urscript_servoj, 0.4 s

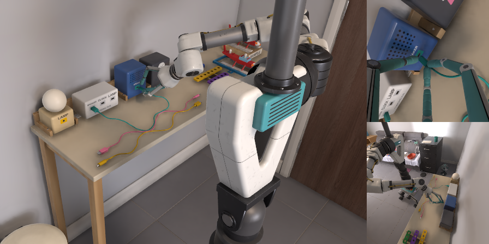R joints 91 57 -105 106 -143 45 68, 692 -233 52, 73 8 -68, -68 -8 -73, 15, tips 0 -29 200, 6 1 199, -6 2 198. Torso joints 285. Base. Camera -318 578 831, 56 -59 -58, -68 -73 8
servoj([1.5867, 1.0027, -1.8292, 1.8452, -2.4971, 0.7873, 1.1924])
rq_move(233)
set_thumb([0.000, -0.029, 0.200])
set_index([0.006, 0.001, 0.199])
set_middle([-0.006, 0.002, 0.198])
set_torso([0.285])
set_base([0.000, 0.000, 0.0000])

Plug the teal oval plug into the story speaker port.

servoj([1.5855, 1.0022, -1.8295, 1.8364, -2.4940, 0.7803, 1.1869])
rq_move(236)
set_index([-0.005, 0.000, 0.195])
set_middle([0.005, 0.000, 0.195])
